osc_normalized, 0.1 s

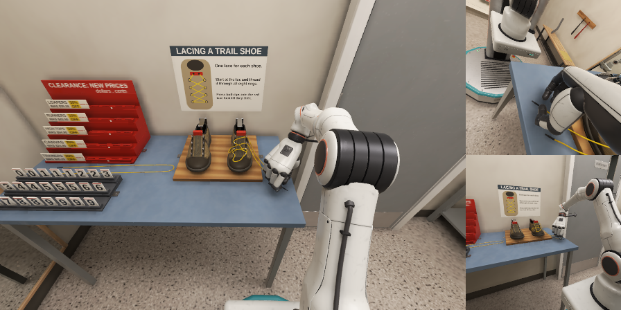R 541 -30 9, -1 2 -100, -74 68 2, 3, tips 24 49 154, 25 85 157, 9 62 105, -14 57 94, -30 56 85. Base. Camera 27 158 587, 78 1 -63, 2 -100 0

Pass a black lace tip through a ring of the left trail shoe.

[0.000, 0.000, 0.000, 0.000, 0.000, 0.000, 0.95, 0.000, 0.000, 0.000, 0.000, 0.000, 0.000, 0.000, 0.000, 0.000, 0.000, 0.000, 0.000, 0.000, 0.000, 0.000, 0.000, 0.000, 0.000]
